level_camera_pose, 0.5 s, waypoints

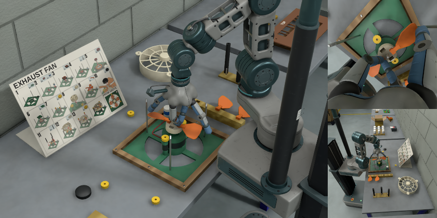R 47 1093 1303, -1 100 0, 51 0 86, 0, tips 0 -6 157, 110 0 149, 0 9 158, -108 0 150. Base. Camera 2024, 0 63 78, 100 0 0
R512773576499600500551500586000t500500500i500500500m500500500r500500500 B500500500

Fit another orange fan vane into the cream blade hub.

R520765581500600500529500596020t500484500i515500488m500514500r485500489
